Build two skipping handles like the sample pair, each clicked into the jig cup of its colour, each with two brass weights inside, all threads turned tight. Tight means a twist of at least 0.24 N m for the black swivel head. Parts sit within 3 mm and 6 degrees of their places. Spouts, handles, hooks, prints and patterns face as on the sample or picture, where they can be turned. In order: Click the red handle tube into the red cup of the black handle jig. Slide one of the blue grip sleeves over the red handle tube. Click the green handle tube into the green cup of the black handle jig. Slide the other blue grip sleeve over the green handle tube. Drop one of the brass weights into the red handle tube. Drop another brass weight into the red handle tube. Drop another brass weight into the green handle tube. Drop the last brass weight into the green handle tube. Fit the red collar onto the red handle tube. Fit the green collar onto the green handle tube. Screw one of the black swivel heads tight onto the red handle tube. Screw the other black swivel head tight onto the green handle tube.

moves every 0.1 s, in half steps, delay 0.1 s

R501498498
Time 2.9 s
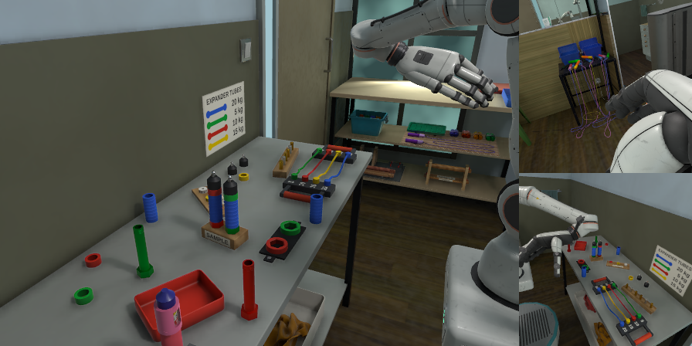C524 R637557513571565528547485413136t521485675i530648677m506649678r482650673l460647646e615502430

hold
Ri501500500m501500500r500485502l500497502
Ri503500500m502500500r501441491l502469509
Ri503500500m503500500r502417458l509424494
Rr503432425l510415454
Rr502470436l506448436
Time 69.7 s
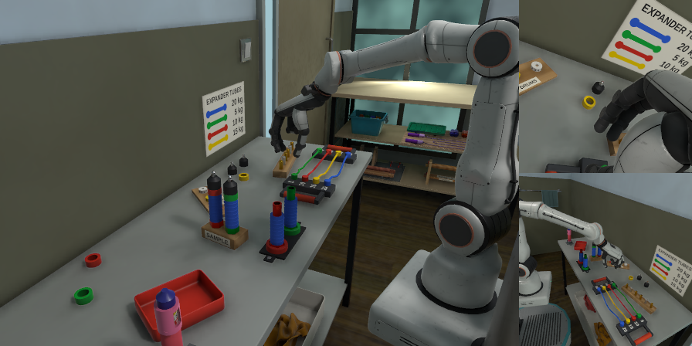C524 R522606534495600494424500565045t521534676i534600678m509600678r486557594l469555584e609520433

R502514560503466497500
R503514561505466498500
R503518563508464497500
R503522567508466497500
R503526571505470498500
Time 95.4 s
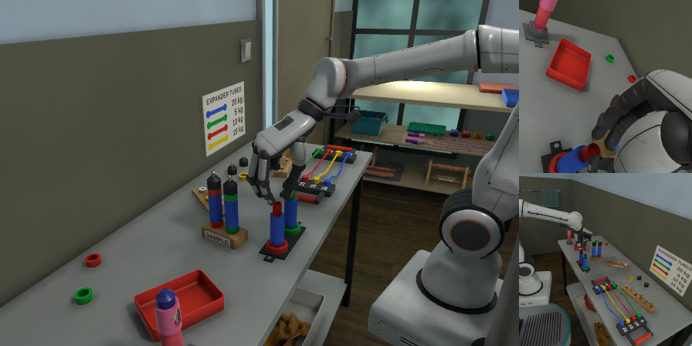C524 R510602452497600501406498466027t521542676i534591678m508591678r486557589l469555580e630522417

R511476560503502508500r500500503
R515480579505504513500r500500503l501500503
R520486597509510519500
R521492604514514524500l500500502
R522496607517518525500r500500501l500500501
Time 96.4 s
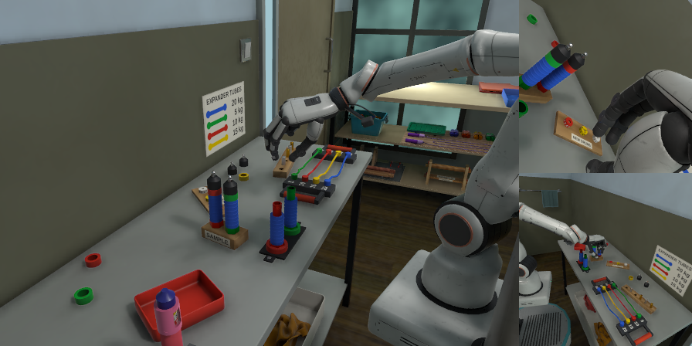C524 R518597508462587531408464486032t521540677i534593678m508593678r486557594l470555585e622522411

R520510608519522517500
R516510606513522510500
R514510610505522502500
R513510609497520497500
R510510605487520490500
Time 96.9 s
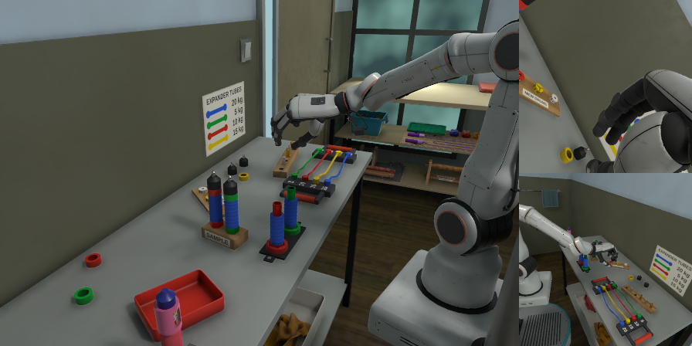C524 R522599535464584541408460500032t521540677i534593678m508594678r486557594l470555585e614520424

R508508600481518485500
R508508600477518483500
R508510600477520483500
R508514604475520482500
R506518604474518484500
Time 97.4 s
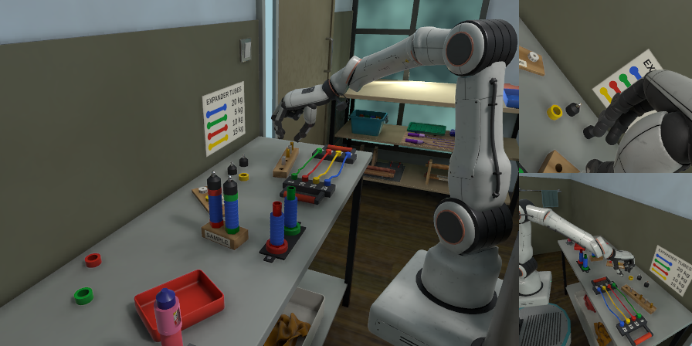C524 R526603562484596524405478523032t521540677i534593678m508593678r486557594l470555585e604523450

R507522602474516484500
R508526595476514485500
R507532591479512488500
R505538577484508491500
R506540555492504494500
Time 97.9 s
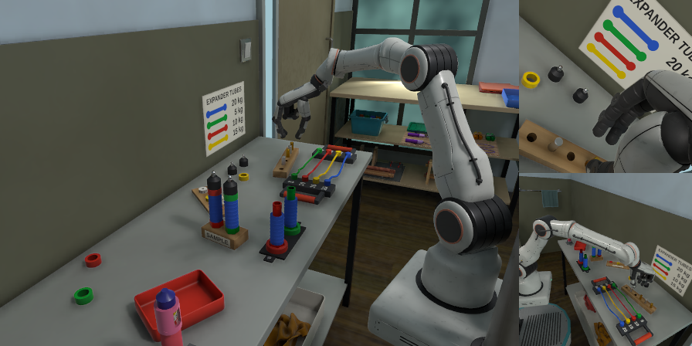C524 R529613588499600501407499537032t521540677i534593678m508594678r486557594l470555585e595539480

R504536535497502497500
R502530516
R498522504
hold
hold
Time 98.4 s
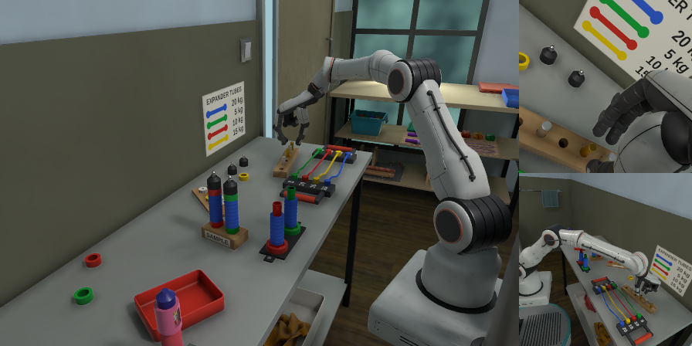C524 R529619592500600500407500538032t521540677i534593678m508594678r486557594l470555585e594545486

hold
hold
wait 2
R500498496
hold
hold
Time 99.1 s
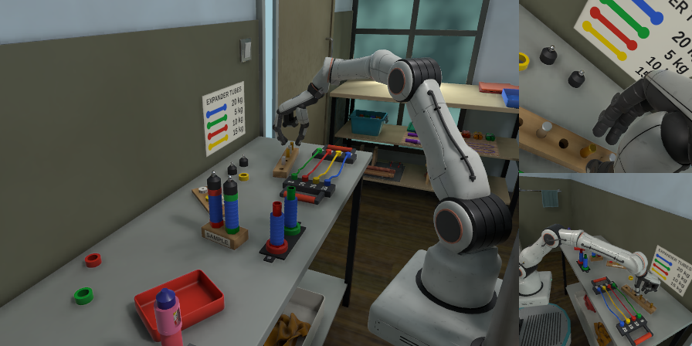C524 R529619591500600501407500538032t521540677i534593678m508594678r486557594l470555585e594544485

hold
R495504502t500504500i500495500m500496500
R489512504t500505500i500494500m500495500
R490522502t500505500i500494500m500495500
R496526500t500504500i500493500m500495500
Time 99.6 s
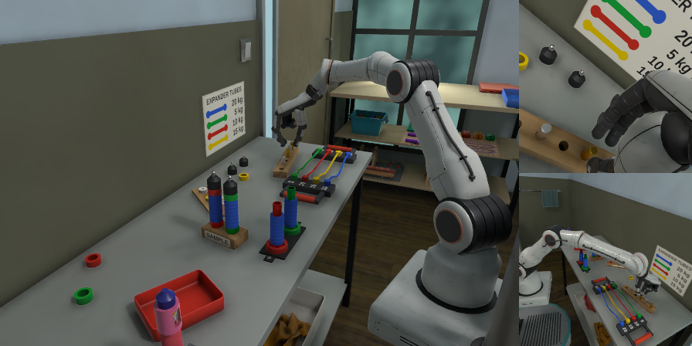C524 R527622592500600500407500538022t521544677i534587678m508589678r486557594l470555585e593546487

R500528500t500504500i500494500m500495500
R500524500t500504500i500493500m500495500
R501514498t500504500i500493500m500495500
R501506498t500504500i500493499m501495500
Rt500505500i500494499m500495500
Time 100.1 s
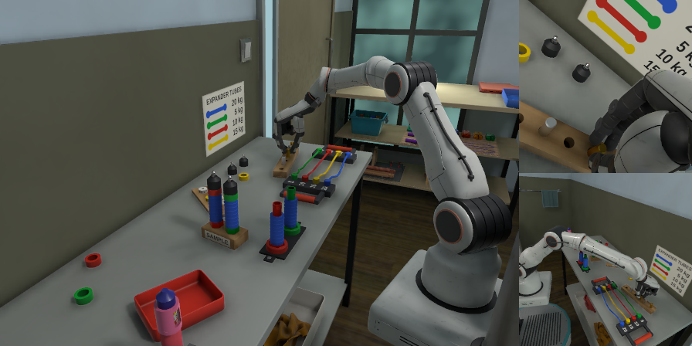C524 R527628593500600500407500538006t522551677i534576678m509580678r486557594l470555585e592547488

Rt500502500i500498500m500494500
Rt500503499i499498499m500498499
Rt500506498i499497499m500498498r500500497l500501498
R501496498t500508497i499497498r500500496l501501496
R501482498m500497498r500500496
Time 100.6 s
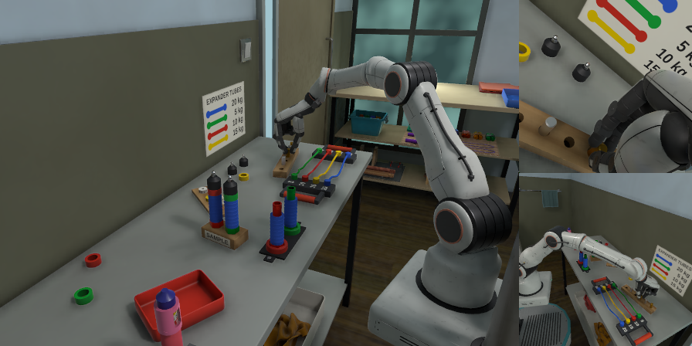C524 R527628593500600500407500538004t521552676i534575678m509580678r486557591l470556582e592547488

R502466496i499496499r500500496l501501496
R500446489i499496499m500496498r500500496l501501497
R499432478t501507498r500500496l501501497
R497428453500496500500t501508498i499496498m499495498r500501496l500501497
R496434426500492500500t501509498r500501496l500501497
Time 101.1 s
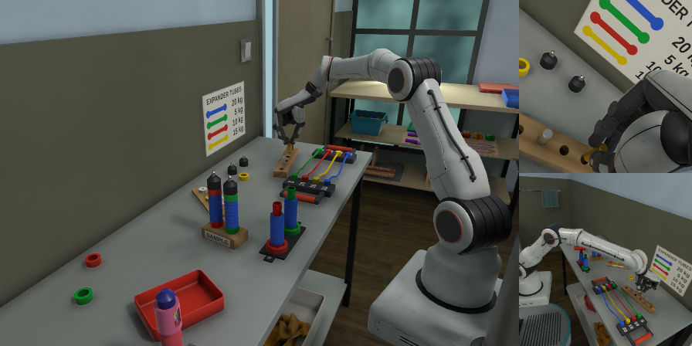C524 R527614588500600501407499537003t521552676i534574678m509579678r486558585l470558577e594541482

R494442410500488500500i499495499r500501496l500501497
R495450404498484499500r499501496l500501497
R496458402498482499500m500494497
R495462399498480499500r499502498l500501498
R496464397498480499500
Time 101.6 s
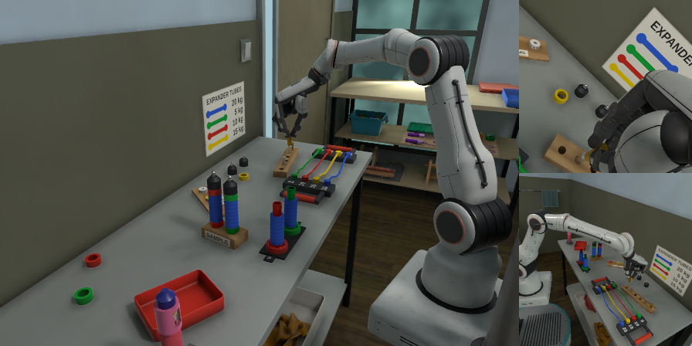C524 R525600559499600502402499521002t522553676i534573678m508579678r486560580l469560572e598528463

R496468397498480499500
R497470395498478499500
R496472397498478499500
R496474397497480501500
R495476395496480500500
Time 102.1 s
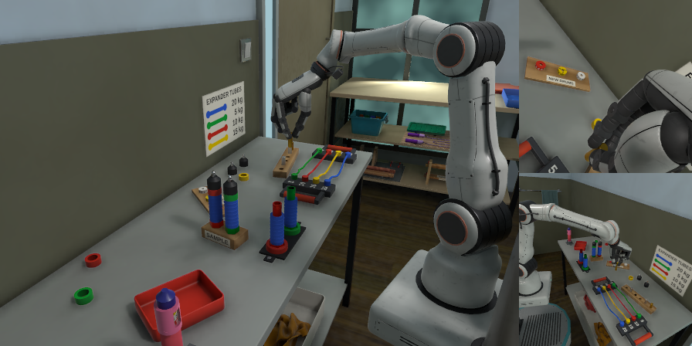C524 R524593534498600503400498504002t522553676i534573678m508579678r485560580l469560572e604522444

R495478395496480498500
R496480393498478499500
R496482393498478499500
R496484393497480501500
R495486395497480501500
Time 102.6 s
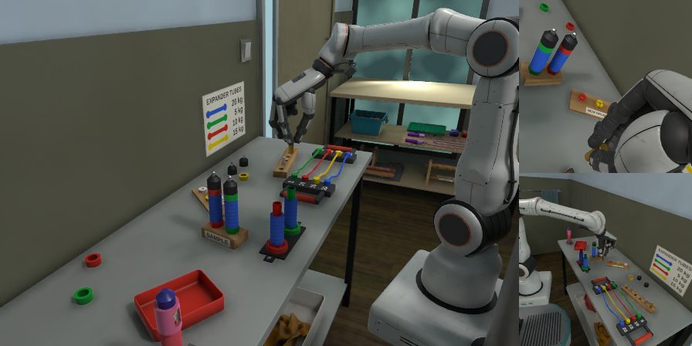C524 R522588503498600503401498484002t522553676i534573678m508579678r485560580l469560572e612520427

R496488393497480501500
R495492395498482499500
R496496397498486499500
R497502409496490500500
R498508422496494500500
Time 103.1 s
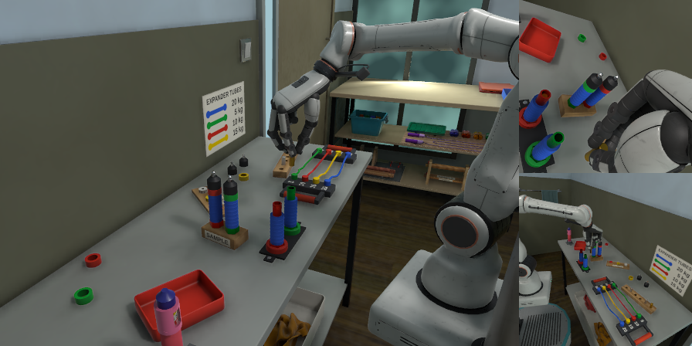C524 R521587476497600503404498471002t522553676i534573678m508579678r485560580l469560572e624521415

R497522444497496501500
R498532466t499508497m500495498r500501499
R499530487
R500522496
R500512500
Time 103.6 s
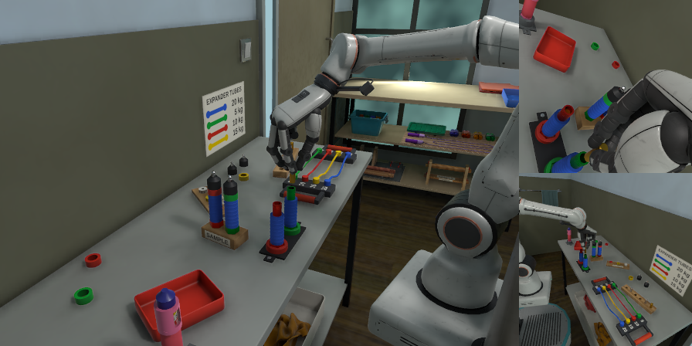C524 R521594470497600502405498470002t522553676i534573678m509579678r486561579l469560572e628522413

hold
hold
R502498501
R502498501
hold
hold
R501498503
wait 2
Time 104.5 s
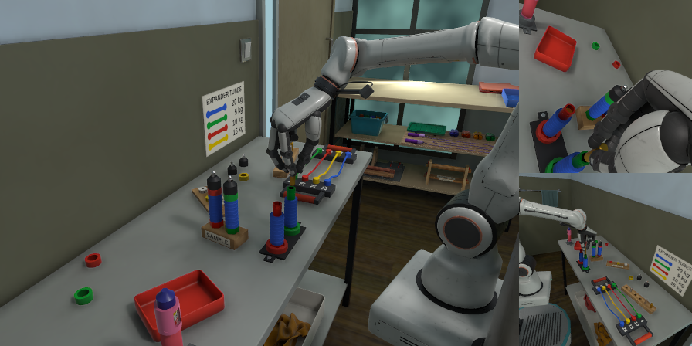C524 R521594470497600502405498470002t522553676i534573678m509579678r486561579l469560572e627522413

R502500501
hold
R502502501497500501500
R502504501493500501500
R499506502493500501500
R498508504496500500500
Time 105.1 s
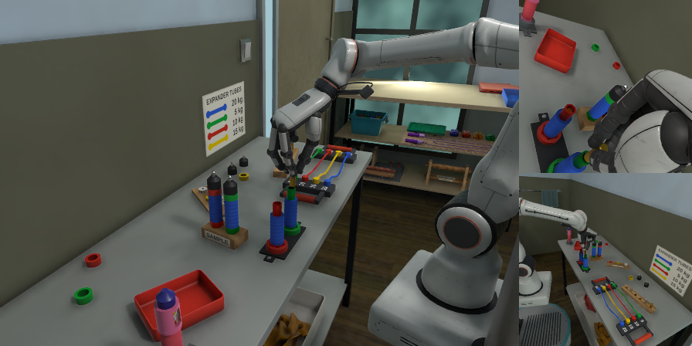C524 R521595470496600498405496470002t522553676i534573678m509579678r486561579l469560572e626522414

R499508502
R497508501
R497508501
R500510500
R503506499
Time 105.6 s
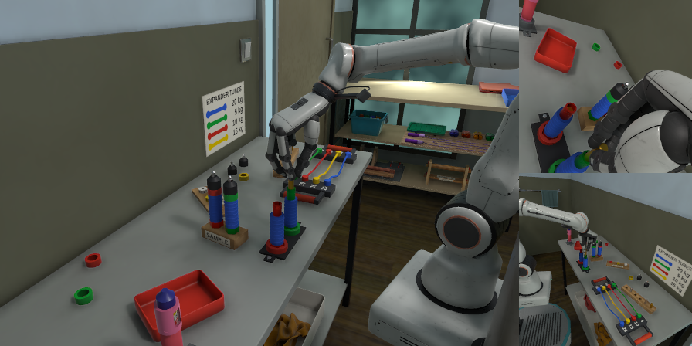C524 R520598470497600497405496470002t522553676i534573678m509579678r486561579l469560572e625522415

hold
R502500501
hold
hold
R502506501
R502514501
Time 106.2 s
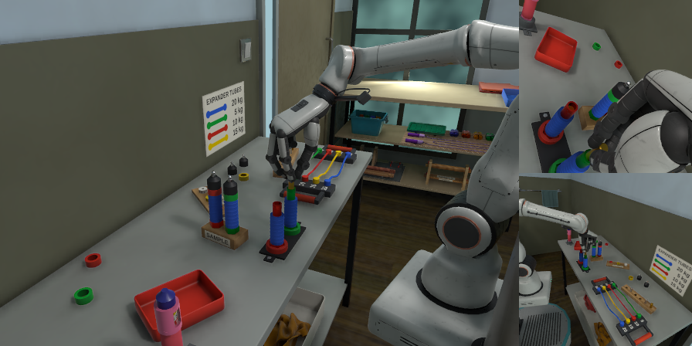C524 R520599470497600498405496470002t522553676i534573678m509579678r486561579l469560572e625522415

R502520501
R500522500
R500518500t499507498i498496498m500494497
R502510501
R502504501
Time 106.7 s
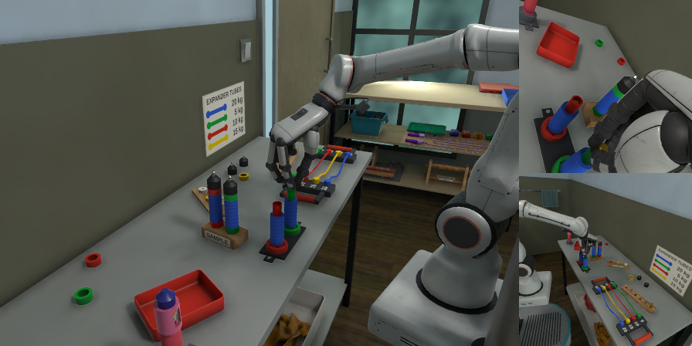C524 R520604470497600498405496470002t521553676i533573678m509579678r486561579l469560572e624521415

hold
hold
Rt500506499i499497499m500496499
R500496500t500502500i500499500m500499500
Rt500499500i500501500m500501500
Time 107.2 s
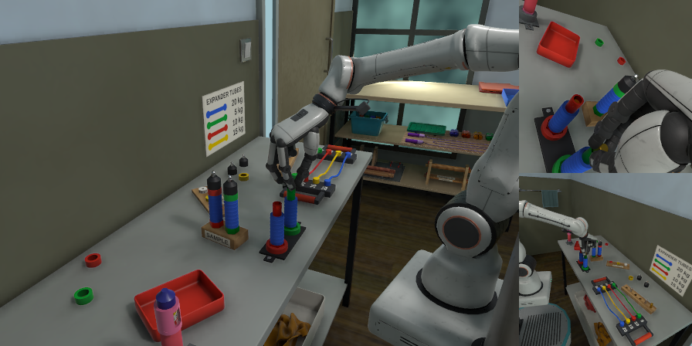C524 R520604470497600498405496470003t521552677i533573678m509580678r486561579l469560572e624521415

Ri500501500
Rt500498499i500502499m500501499
Rt500498500i500503500m500502500
Rt500494500i500509501m500506500r500499502l500499502
Ri500512500
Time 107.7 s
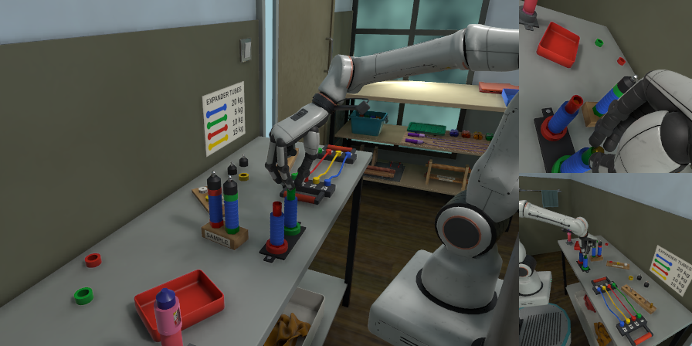C524 R520604470497600498405496470014t521547676i533580678m509585678r486560580l469559573e624521415

Rt500497500i500509500r500497509l501497507
Rt500501500r500498506l502496506
Rl501498507
Rt500499500i500501500m500501500r500500503l501499505
R503492508t500493500i500506500m500506500l500501504
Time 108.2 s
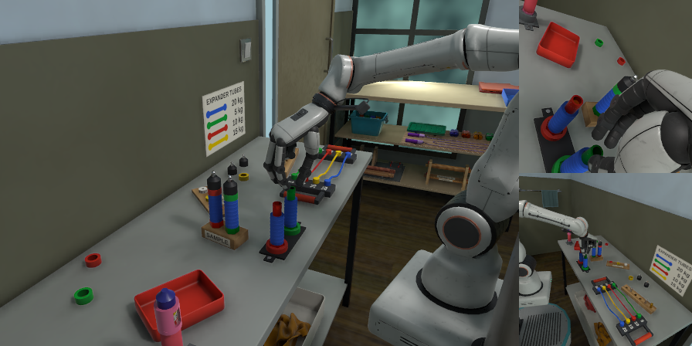C524 R520604470497600498405496470019t521546676i533587678m509587678r486558588l470555582e624521415

R504482521501500503500r500500503l500500503
R506478544502502505500r500500503
R510482566504506506500r500500503
R512488585508512512500r500500503l501500500
R516494597513516519500
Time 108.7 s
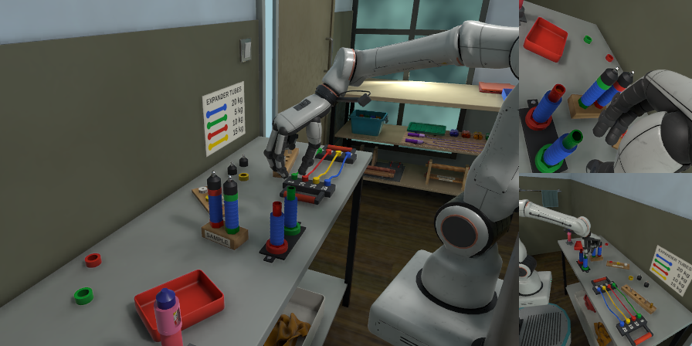C524 R522599485490599501404491474032t521540676i533593678m509593678r486558593l469555585e620521417

R518498602517522521500
R517500604518528519500
R515504599518530519500
R515506599518530519500
R515508599518530519500
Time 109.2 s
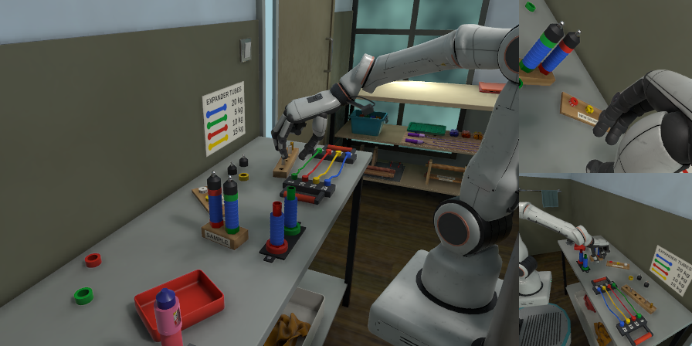C524 R525600516473594521404473497032t521539676i533593678m509593678r486558594l470556584e617520418

R514510601520530520500
R514510601519530517500
R513512602515530515500
R512512604508530512500
R510512605501530507500
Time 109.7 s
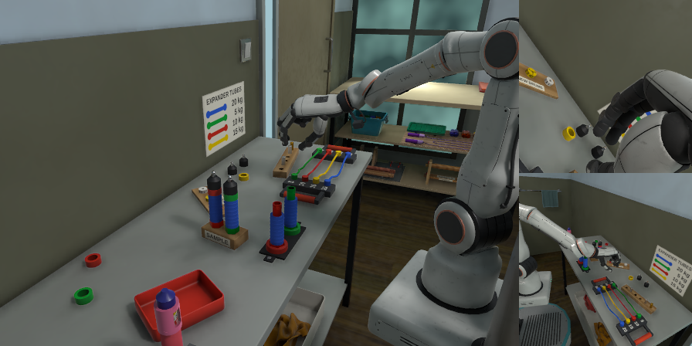C524 R528602542469587537410460517032t521539676i533593678m509593678r486558594l470556584e612520427

R508510600493530501500
R506508590488526497500
R503504580485522493500
R502504573484520493500
R503506571484522493500
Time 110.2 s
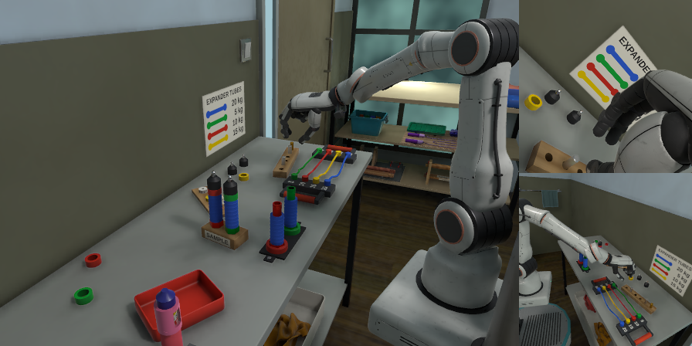C524 R530606568481594529416469544032t521539676i533593678m509593678r486558594l470556584e606522445

R503506571485522493500
R502506573483520494500
R501508575483520494500
R503512582482520492500
R503516591481522489500
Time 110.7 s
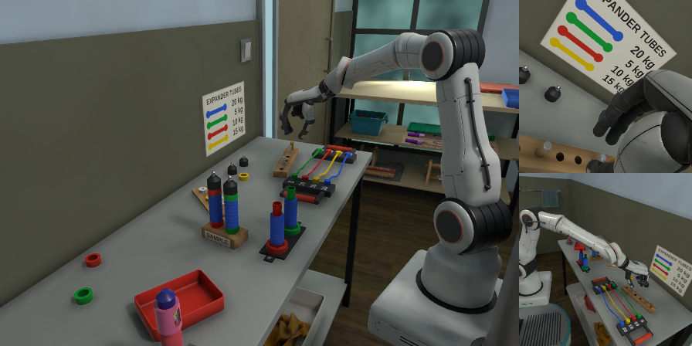C524 R532609589492599513424486564032t521539676i533593678m509593678r486558594l470556584e600529465

R505520592481518489500
R505522588482514492500
R505524572487510494500
R504526554495506496500
R502524534501502498500
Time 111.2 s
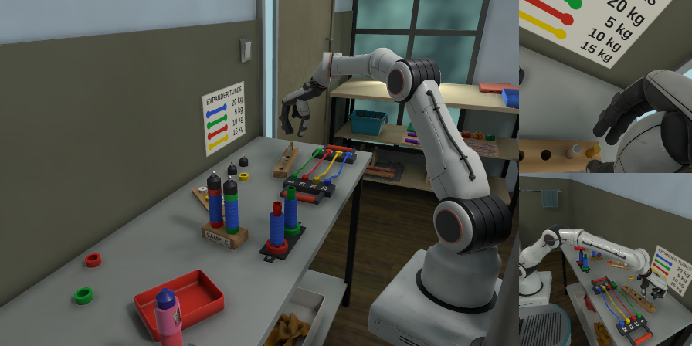C524 R534616607500600500431500572032t521539676i533593678m509593678r486558594l470556584e593548489

R502522516
R501512503
R499502497
hold
R499498497500500500500
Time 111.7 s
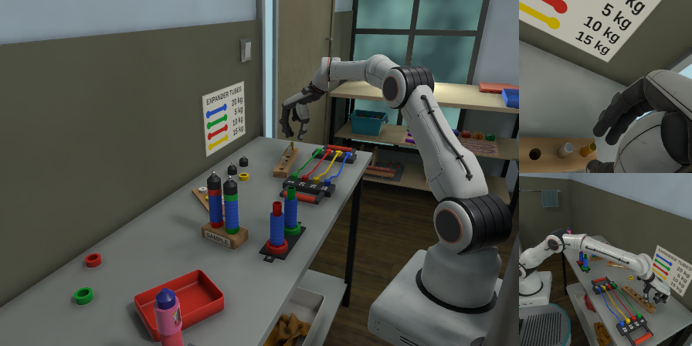C524 R534619610500600500431500572032t521539676i533593678m509593678r486558594l470556584e592550491

hold
Rt501501500i500499500m500498500
R496502500t501505500i500495500m500495500
R491510505m500495500
R490520507t500504500i500495500m500494500
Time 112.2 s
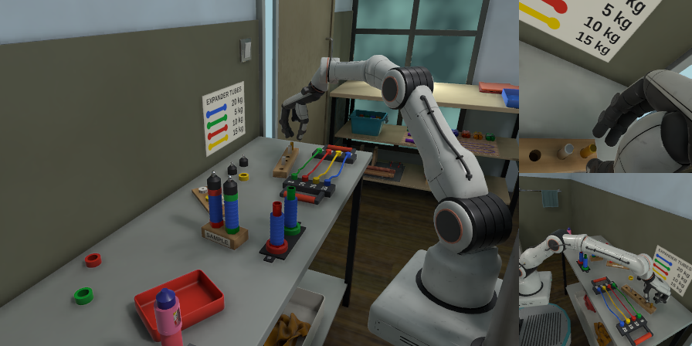C524 R533621611500600500431500572024t522543676i533589678m509589678r486558594l470556584e592551492

R495524506t500503500i500495500m500494500
R497526501t500503500i500495500m500494500
R500524500t500503500i500495500m500494500
R501516498t499504500i500495500m500494500
R501508498t499504500i500495500m500494499
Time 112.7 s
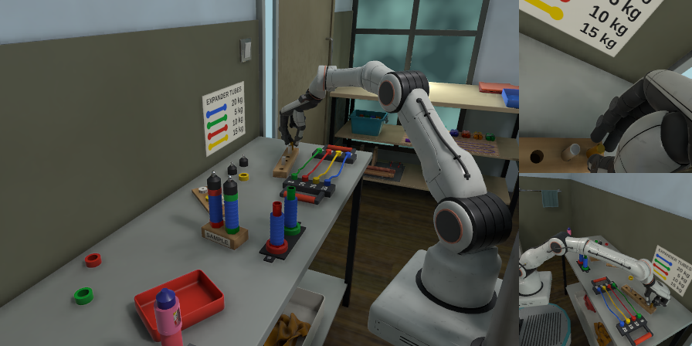C524 R532628612500600500430500572011t522548676i533581678m509579678r486558594l470556584e591553493

Rt500504500i500495500m500494499
Rt500504500i500494500m500496500
Rt500502500i500499500m500500499
Rt501505498i499498498m500499498r500500498l500500499
Rt501509497i499497498m500497498r500500496l501500496
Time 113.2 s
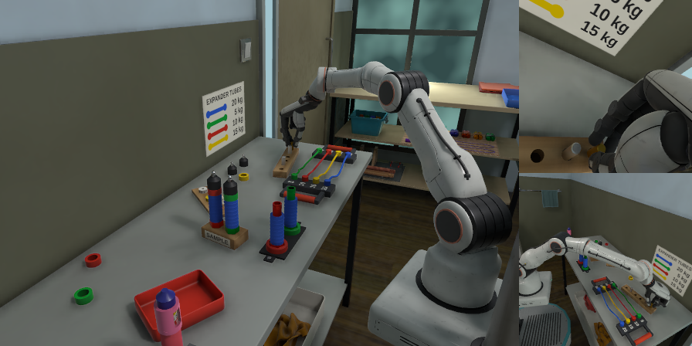C524 R532628612500600500431500572005t521550677i534578678m509576677r486558593l470556584e591553493

Rt501507498r500500496
Rt500505499m500497499r500500496l501501496
R502496496r500500496l501501496
Rr500500496
R500496496i499497499r500501496l500501497
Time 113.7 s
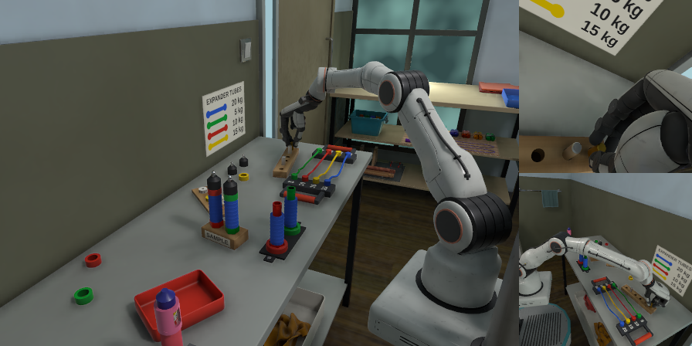C524 R532628611500600500431500572004t521551677i534578678m509576677r486557587l471557578e591553493

Rr500501496l500501497
hold
Rr499501497l500501497
R501494498
R501480498
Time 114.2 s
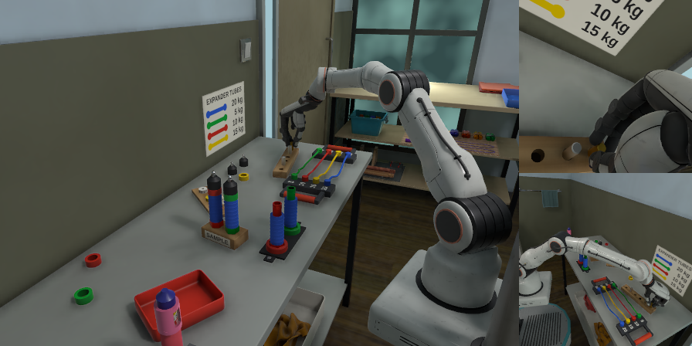C524 R532628611500600500431500572004t521551677i534578678m509576677r486559581l469558573e591553493

R501462498r500502499
R501442494
R501428487
R499416469500496500500t501507498i499496499r499501499l500501500
R497412448500490500500t501508497i499496498
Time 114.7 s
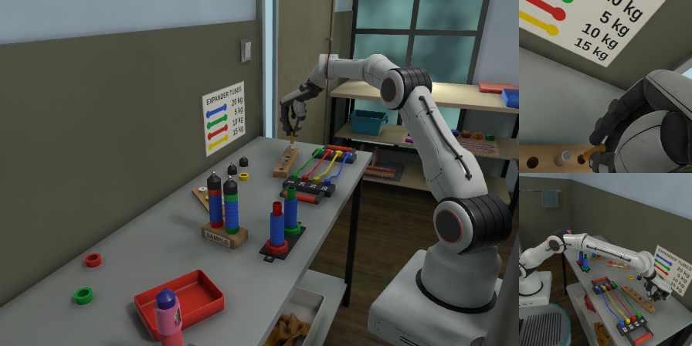C524 R532610607500600501429499570004t521551676i534578678m509576677r486561580l469559573e592549490

R494418430500486500500t501509497i499495498m499497498l500501499
R494432416498482499500r500501499
R492444406498478499500
R491450402498476499500t500507498m500497499
R493458398498474499500
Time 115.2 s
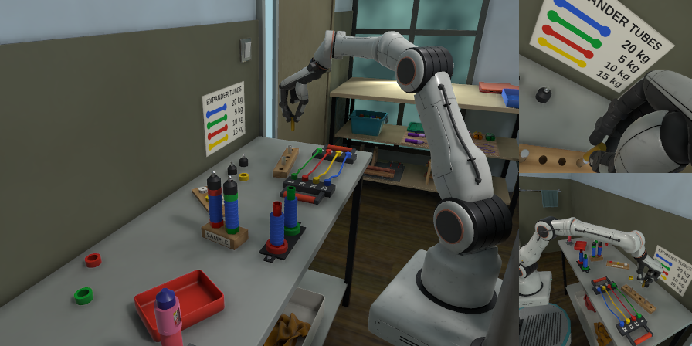C524 R530594586499600502418499558003t522552676i534578678m508575677r486561580l469560572e596534473

R492464396496474498500
R493470394496474500500
R491474393496472500500
R493478394498474499500
R492482391498474499500
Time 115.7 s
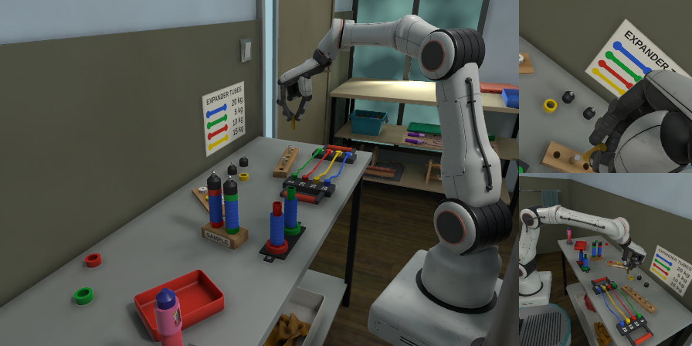C524 R528587558499600502407499536003t521552676i534577678m508575677r486561580l469560572e601525454

R492484391496474498500
R492486391496474500500
R492488391496474500500
R491490393496474498500
R492494391496474498500
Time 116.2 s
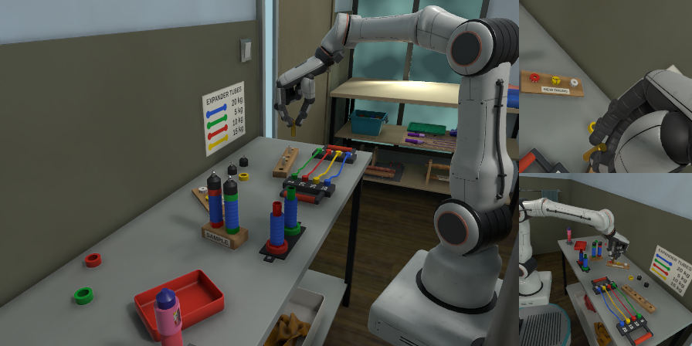C524 R525583526499600502401499511003t521552676i534577678m508575677r486561580l469560572e607521437

R494496392496474500500
R492498391496474500500
R491500393496474498500
R491504393498474499500
R493506394497476501500
